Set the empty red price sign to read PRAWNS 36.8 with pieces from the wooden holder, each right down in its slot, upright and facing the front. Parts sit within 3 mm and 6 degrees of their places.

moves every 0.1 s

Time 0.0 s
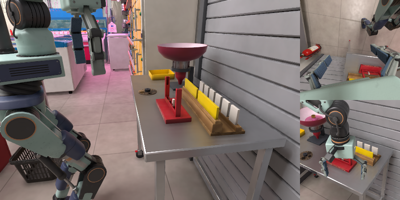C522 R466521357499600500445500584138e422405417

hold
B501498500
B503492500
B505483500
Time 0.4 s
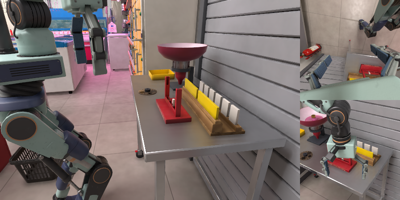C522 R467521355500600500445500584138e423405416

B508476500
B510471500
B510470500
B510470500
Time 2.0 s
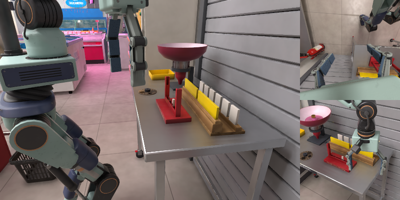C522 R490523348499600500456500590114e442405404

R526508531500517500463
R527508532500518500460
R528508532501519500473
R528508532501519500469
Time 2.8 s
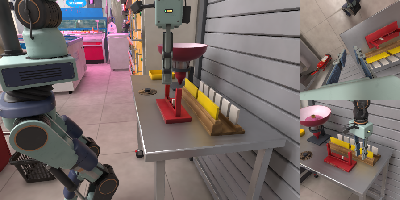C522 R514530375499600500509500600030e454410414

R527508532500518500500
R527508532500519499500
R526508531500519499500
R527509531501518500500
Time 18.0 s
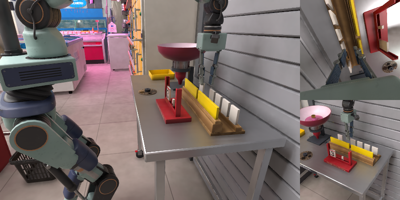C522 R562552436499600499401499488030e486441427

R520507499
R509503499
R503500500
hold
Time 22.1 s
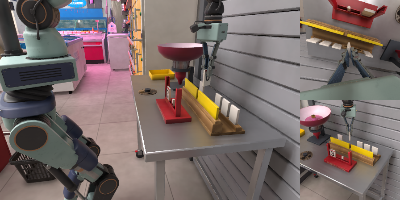C522 R559542436500600500442500582007e480434435

R492493498500519500500
R491494498500519501500
R491495498500519501500
R491495498500519500500
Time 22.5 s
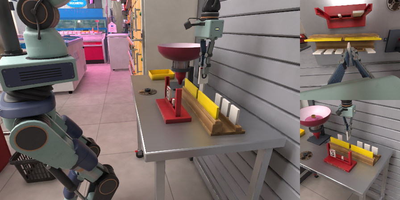C522 R555540435500600500468500595007e477430437

R491496497499519500500
R490498498499519500500
R490499498500519500500
R489499497500519500500
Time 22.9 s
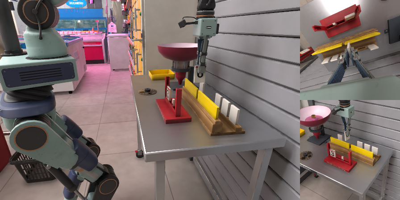C522 R551539434500600500497500600007e474427439

R490500497500519500500
R490501498500519501500
R489501498500519501500
R490501497500519500500
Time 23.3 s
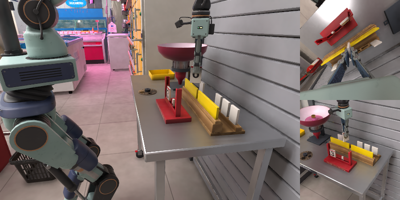C522 R547539433500600500525500597007e471425441

R490502497500519500500
R490503497500519500500
R490503498500519500500
R490502498500519500500
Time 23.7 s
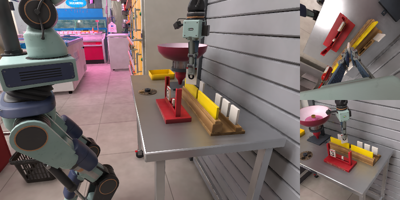C522 R542540432500600500552500586007e468423443

R490502497499519500500
R490503497500519500500
R490504498500519500500
R490504498500519501500
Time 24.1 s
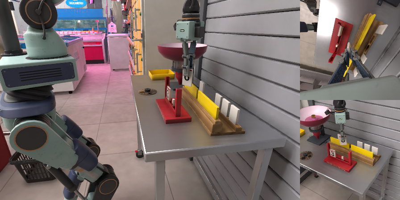C522 R538541431501600499574500567007e466422446

R490504498500519501500
R490503497500519500500
R490503498500519500500e495499510
R490504497499519500500
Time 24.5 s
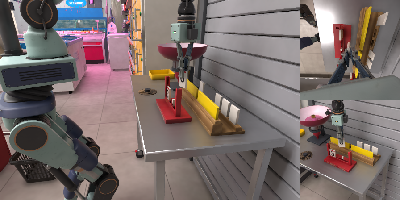C522 R533543430500600499590500543007e464421449

R491505498499518500500
R491504498500517500500
R491503498500514501500
R495502498500508500500
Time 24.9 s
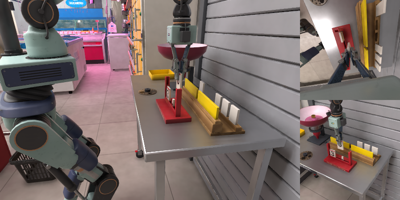C522 R529544430500600499598501519007e463421451

R498501499500503500500
R500500500
hold
R499500500
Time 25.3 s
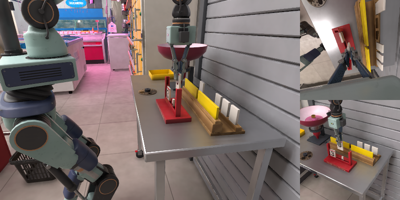C522 R529545430500600499599501516007e463421452

R496502499
R492505498
R487508497
R485511496
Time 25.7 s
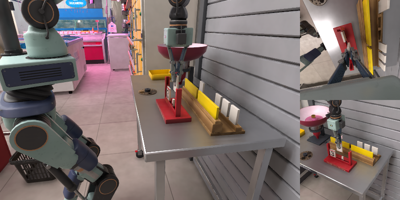C522 R526547429500600499599501516007e462420451

R490515497
R496519498
R499520499
R500519500
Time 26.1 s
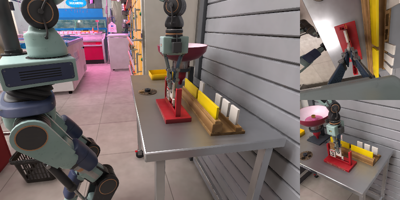C522 R523554428499600499599501516007e465423451

R500515500
R500512500
R500510500
R500510499
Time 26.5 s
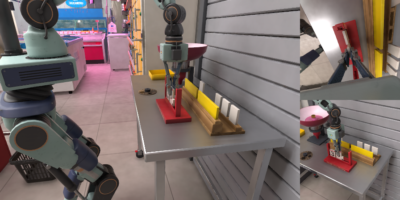C522 R523560428500600499599501516007e468426451

R500509499
R500507500
R500504500
hold
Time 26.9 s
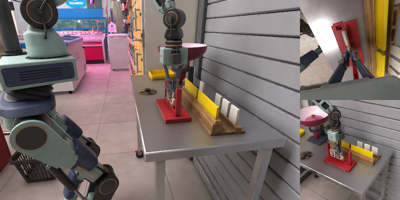C522 R523563428500600499599501516007e470427451

hold
R500501500500500500523
hold
hold
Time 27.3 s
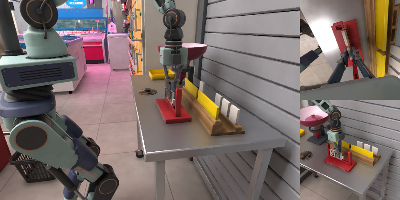C522 R523563428500600499599501516019e470427451

hold
hold
hold
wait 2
R500493500
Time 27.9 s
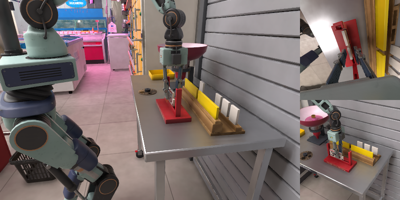C522 R523563428500600499599501516030e470427451

R501485500
R504476498
R510473494
R522477485
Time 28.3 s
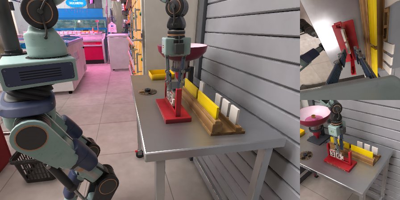C522 R526553426500600499599500516030e466423450

R534484478500501500500
R542491472
R546496470500501500500
R547499470500501500500
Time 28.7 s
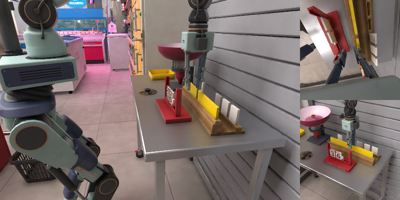C522 R544549414499600499599501515030e475430444

R547500470
R546502470500502499500
R545505470
R542509470
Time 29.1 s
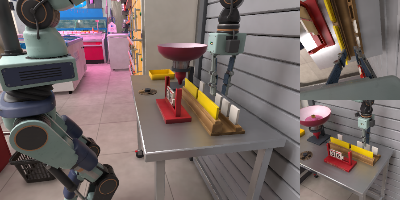C522 R563551400499600499599502513030e488445434

R537512472
R526510480
R516506487
R508502494500501498500
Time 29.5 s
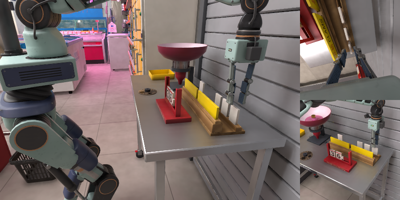C522 R572554391499600499599501513030e494459423

hold
R501500501
hold
R500501500500500500497
